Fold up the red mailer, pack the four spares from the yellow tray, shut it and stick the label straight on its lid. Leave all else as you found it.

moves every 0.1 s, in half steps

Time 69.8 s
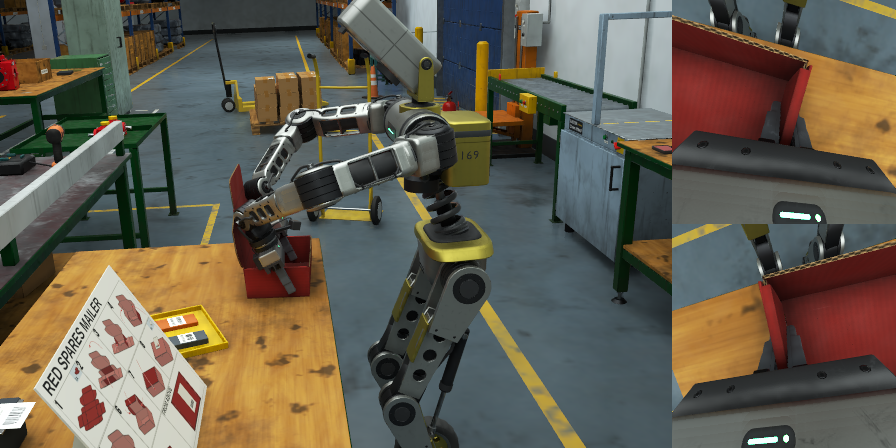C519 R462685710540592500501499400010e469603767 L464685652541591502506500400012e483606601

R507540509
hold
R509538509
R509538509501500486510
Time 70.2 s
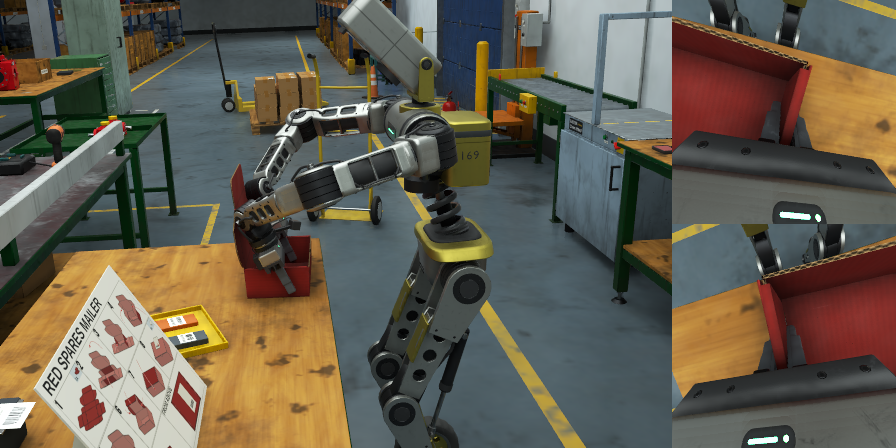C519 R462686710539592500501499400009e469603768 L464685652541591502506500400012e483606601

Re499520488
hold
hold
R513532511503500482500
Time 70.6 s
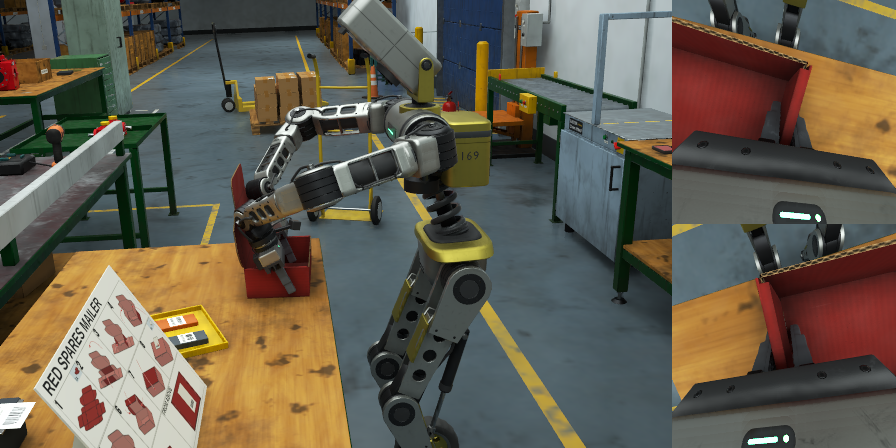C519 R461686710536593499501499400019e468602768 L464685652541591502506500400012e483607601

R513532511503500482491
hold
R513532509
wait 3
R508516505501500490500 L498504502500500498500
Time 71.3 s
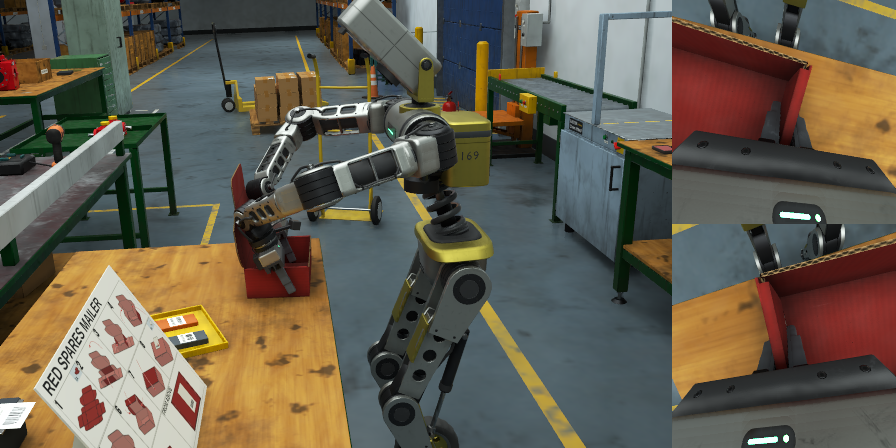C519 R461687710536593499501499400010e468602768 L464685652541591502506500400012e483607601

R502504500500500498489 L498502502500500500494
R502500500500500496500 L498500502500500500494
L498500502502498498495
hold
